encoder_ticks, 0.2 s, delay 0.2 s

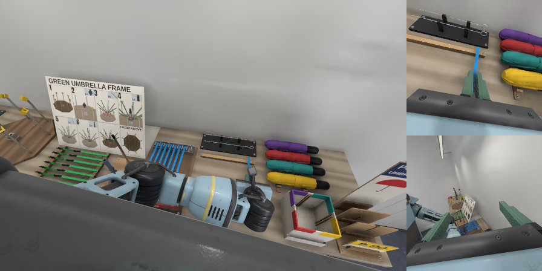R joints 53 48 1 113 -63 68 -28, 435 -236 539, 31 95 -7, 95 -31 4, 110. L joints 60 -2 -97 80 -4 -85 -80, 457 -74 29, 79 5 -61, 6 -100 0, 7. Torso joints 498. Base. Head 14 49. Camera 116 19 639, 63 16 -76, 25 -97 0
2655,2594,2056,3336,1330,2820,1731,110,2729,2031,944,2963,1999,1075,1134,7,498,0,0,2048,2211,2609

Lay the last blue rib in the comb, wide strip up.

2656,2594,2055,3336,1329,2820,1732,110,2762,2096,970,3102,2023,1007,1102,0,498,0,0,2048,2210,2608
